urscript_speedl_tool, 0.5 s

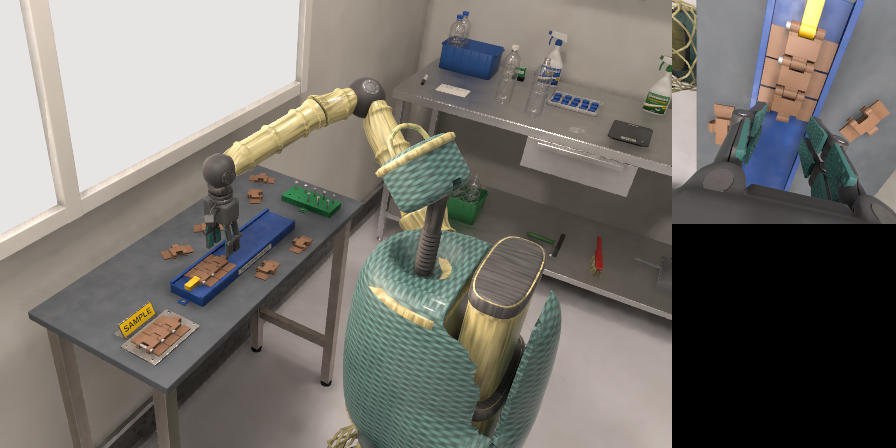R -224 1011 1397, 2 100 4, -86 0 51, 53. Base. Camera 1100, 5 55 83, 100 -9 0

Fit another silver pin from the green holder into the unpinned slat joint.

speedl(in_tool([-0.245, 0.039, -0.003, 0.08, -0.63, 0.35]), a=5)
rq_move(155)
set_base([0.000, 0.000, 0.000])
